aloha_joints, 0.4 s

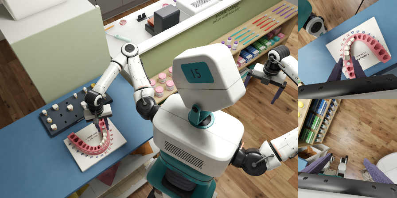R joints 131 35 -103 98 -56 97 -119, 412 -155 293, 0 0 -100, 0 -100 0, 128. L joints 108 44 74 139 80 82 44, -54 467 106, -1 0 -100, -75 66 1, 34. Torso joints 388. Base. Camera -471 -140 1235, 50 35 -79, 54 -84 -4
[1.880, 0.773, 1.300, 2.432, 1.391, 1.430, 0.771, 0.26, 2.288, 0.616, -1.800, 1.703, -0.974, 1.697, -2.085, 1.00, 0.388, 0.000, 0.000, 0.000]

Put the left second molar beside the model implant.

[1.891, 0.764, 1.281, 2.318, 1.359, 1.459, 0.744, 0.34, 2.288, 0.616, -1.800, 1.703, -0.974, 1.697, -2.085, 1.00, 0.388, 0.000, 0.000, 0.000]
